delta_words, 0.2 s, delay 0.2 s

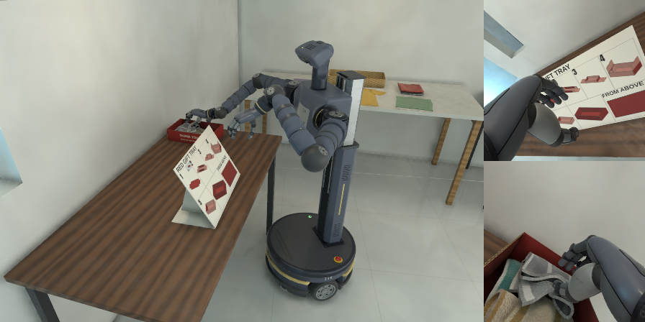R -332 836 1924, -58 78 21, -74 -62 27, 26, tips 15 27 124, 21 68 125, 4 68 125, -12 65 122, -28 68 109. L -9 607 1264, -14 99 0, 99 14 2, 52, tips 15 -13 124, 21 -80 125, 4 -80 125, -13 -80 122, -28 -82 110. Base. Camera 1703, -1 50 87, 100 1 0

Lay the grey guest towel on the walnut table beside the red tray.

R right 4 down 7 near 2 tipnear 3 tipright 9 close 6t500504500i500496500m500496500r500494500l500493500 L right 0 open 1t500500500i500501500m500500500r500501500l500501500 B500500500
